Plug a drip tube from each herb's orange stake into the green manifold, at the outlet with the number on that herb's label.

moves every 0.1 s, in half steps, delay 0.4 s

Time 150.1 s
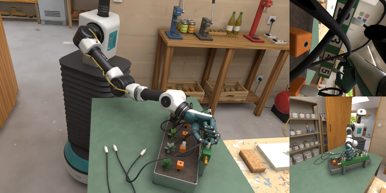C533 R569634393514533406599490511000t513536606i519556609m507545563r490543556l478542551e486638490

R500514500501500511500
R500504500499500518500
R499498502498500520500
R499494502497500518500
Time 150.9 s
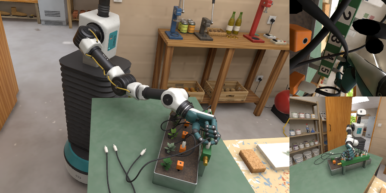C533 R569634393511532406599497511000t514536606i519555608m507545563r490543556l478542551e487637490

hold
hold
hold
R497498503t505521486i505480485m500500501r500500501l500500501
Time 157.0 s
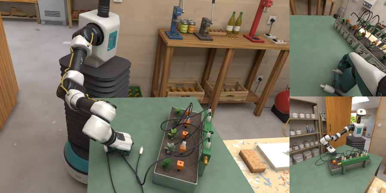C533 R490674418492598519593500537010t518529606i518566608m506543574r490541566l479539559e431636464

Rt500504500i501495500
Ri500495500
Rt500502500i500495500
Rt500500499i500498499
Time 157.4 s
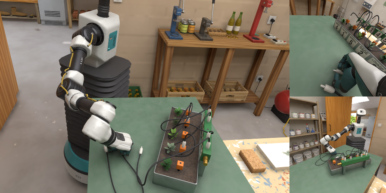C533 R490674418492598519593500537007t518531606i518563608m506543574r490541566l479539559e431636464

Rt501508495i502491494m500500498r500500498l500500498
Rt502517490i504484489m500500497r500500497
Rm500500497l501500497
Rt501512494i502488494m500500497r500500497
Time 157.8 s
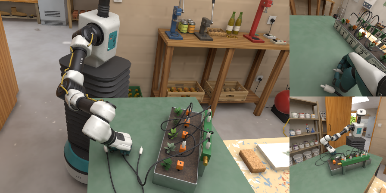C533 R490674418492598519593500537003t518533607i518558608m506543574r490541566l479539559e431636464

Rt501508497i502491497m500500497r500500497l501501497
Ri501491496m500500497
Rm500500497r500500497l500500498
Rm500500497l500500498
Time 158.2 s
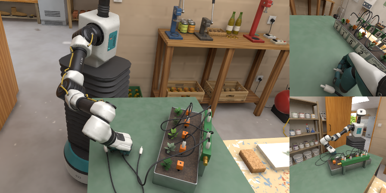C533 R490674418492598519593500537000t518535605i519557606m507543571r490540563l479539557e431636464

hold
Rt501506497i500493496r500500499
Rt500502499i500498499m500500501r500500501l500500501
Rt500499500i500501500
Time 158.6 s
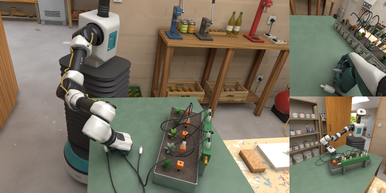C533 R490674418492598519593500537000t518535606i520557608m507543567r490540559l479540554e431636464

Rt500496501i501503500
R499496504t500494501i500506500m500500501
Rt500494502i499506500m500500504r500500502l500500502
Rt499495501i498504500m500500505r500500504l500500503
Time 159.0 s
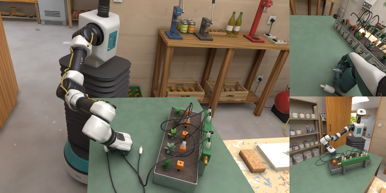C533 R490674418492598519593500537002t518534606i520558608m507543567r490540559l479540554e431636464

Rt499497500m500500505r500500504l500500503
Ri499500500r500501503l500500503
Rm500500502r500500502
R499496502500498500500r500500502
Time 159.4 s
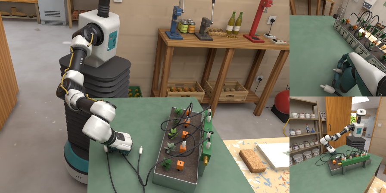C533 R490674418492598519593500537010t518529607i519564608m507543569r490540561l478540555e431636464

R502496499500490500500l501500501
R504496495500482500500t500501500
R506496495500478500500t500504499i500496498m500500499r500500499
R505496497500478500500t501507498i501493497m500500497r500500497l500500498
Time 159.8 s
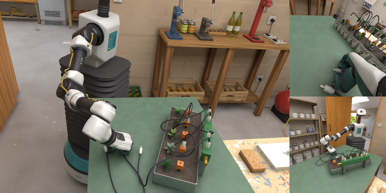C533 R490674418492598519593500537012t517527606i518564608m507543574r490540565l478540558e431636464

R502494501500486500500t501509497i501492496
R499494504t500499501i499503502m500500502r500500501l500499501
Ri499506503m500500502l500500502
Rt499495502i499507503m500500502l500500502
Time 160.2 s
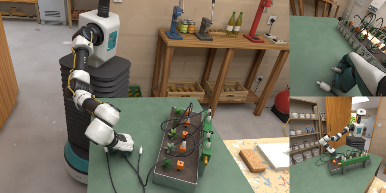C533 R491674416490598519587500549006t518530606i518561606m507543573r490540565l479540559e443633464

Rt500498500i500502500
hold
hold
R500496506
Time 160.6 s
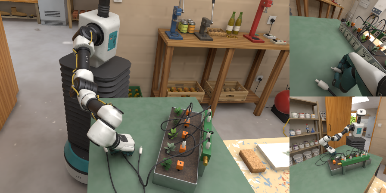C533 R491674416489598518586500551009t518530606i518564608m507543573r490540565l479539559e445632464

hold
hold
R498496506498498499500t500501500i500499500
R499496504498494499500t500505500i500495500
R499496504500488500500
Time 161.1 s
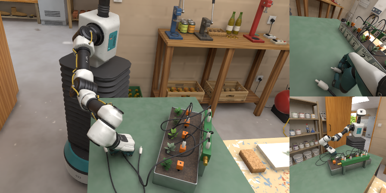C533 R491674416489598518586500551009t518529606i518564608m507543574r490540566l479539560e445632464

R500496506i501495500
Ri501495500
Rt500498500i500499500
Rt501506497i501493496m500500499r500500499l500500499
Rt502515491i503486490m500500497r500500497l500500497
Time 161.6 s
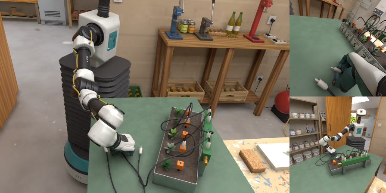C533 R491674416489598518583500556003t518533606i518560608m507543574r490540566l479539560e449631464

Rt502521488i504482487l501500497
Rt502519489m500500497r500500497
Rt502520489i504481489m500500497r500500497l501501498
Ri504481488m500500497l500500498
